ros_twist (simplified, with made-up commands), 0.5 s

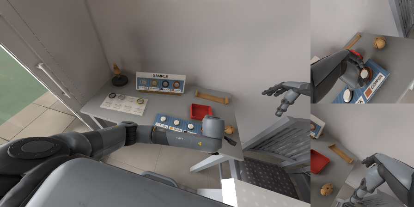R 530 -394 255, -1 1 -100, 100 -3 -1, 96, tips 17 -13 122, 29 106 123, 6 107 124, -18 107 121. L 449 -195 44, 2 -1 -100, -95 32 -2, 33, tips 16 -22 123, 26 -71 124, 6 -71 123, -13 -40 66. Base. Camera 120 22 596, 61 16 -78, 26 -96 0

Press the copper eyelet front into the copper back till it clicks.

right_twist: {linear: {x: 0.000, y: 0.000, z: 0.000}, angular: {x: 0.00, y: 0.00, z: 0.00}}
right_gripper: {position: 0.096}
right_thumb: {thumb_x: 0.000, thumb_y: 0.000, thumb_z: 0.000}
right_index: {index_x: 0.000, index_y: 0.000, index_z: 0.000}
right_middle: {middle_x: 0.000, middle_y: 0.000, middle_z: 0.000}
right_ring: {ring_x: 0.000, ring_y: 0.000, ring_z: 0.000}
left_twist: {linear: {x: 0.000, y: 0.000, z: -0.015}, angular: {x: 0.00, y: 0.00, z: 0.00}}
left_gripper: {position: 0.018}
left_thumb: {thumb_x: 0.001, thumb_y: -0.011, thumb_z: 0.000}
left_index: {index_x: 0.000, index_y: 0.005, index_z: -0.001}
left_middle: {middle_x: 0.000, middle_y: 0.003, middle_z: -0.001}
left_ring: {ring_x: 0.000, ring_y: 0.000, ring_z: -0.006}
cmd_vel: {linear: {x: 0.000, y: 0.000}, angular: {z: 0.000}}
